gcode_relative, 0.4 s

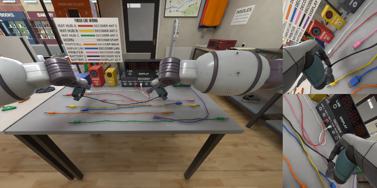R 750 -126 66, 17 -34 -92, 95 31 6, 1, tips 23 42 133, 27 70 136, 9 56 78. L 744 376 66, 6 38 -92, -99 -6 -9, 0, tips 24 -43 133, 27 -72 136, 9 -55 80. Base. Head 0 33. Camera 268 0 396, 84 0 -55, 0 -100 0

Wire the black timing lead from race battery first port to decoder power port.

T1 G91 G1 X9.6 Y-21.2 Z21.1 A-0.2 B1.5 C16.0 S0.3
T2 G91 G1 X-5.5 Y-35.4 Z21.1 A0.1 B0.2 C-7.9 S0.0
